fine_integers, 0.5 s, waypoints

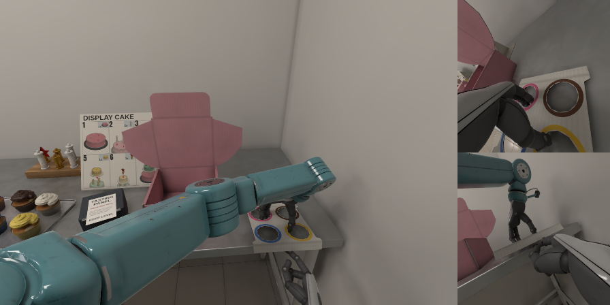R 498 177 822, 8 96 -26, 97 -1 24, 0, tips 33 78 95, 29 110 121, 5 40 64. L 613 240 871, -11 -14 -98, 0 -99 14, 61, tips 15 -8 125, 21 -84 125, 4 -84 125. Base. Head 39 28. Camera 148 58 1367, 69 56 -46, 63 -77 0
49833,17711,82245,-13234,-15742,-12774,0,3280,7778,9482,2885,11018,12137,537,3983,6419,61316,23999,87074,29990,-104,-1664,6057,1477,-809,12463,2099,-8364,12541,441,-8366,12526,0,0,0,6855,4834

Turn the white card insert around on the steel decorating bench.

49843,17701,82250,-13234,-15742,-12774,0,3273,7791,9527,2922,11076,12101,534,3985,6409,61313,23991,87939,29987,-106,-1665,4483,1509,-1528,12458,2099,-7704,12538,442,-8094,12524,5,9,1,6850,4834
